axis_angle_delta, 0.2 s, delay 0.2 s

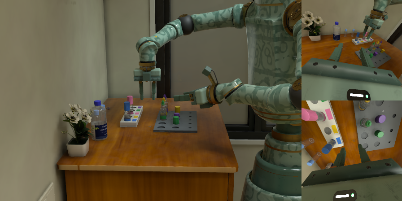R 543 -191 128, 0 -1 -100, -99 16 0, 38. L 440 72 189, 70 -69 -21, -70 -71 0, 52. Base. Camera 667 1384 520, -8 -96 -25, -100 9 -2

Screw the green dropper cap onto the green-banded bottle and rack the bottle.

right position: -7.5 1.5 -2.2; rotation: 0.01 0.01 1.00 50.7
base: 0.0 0.0 0.0
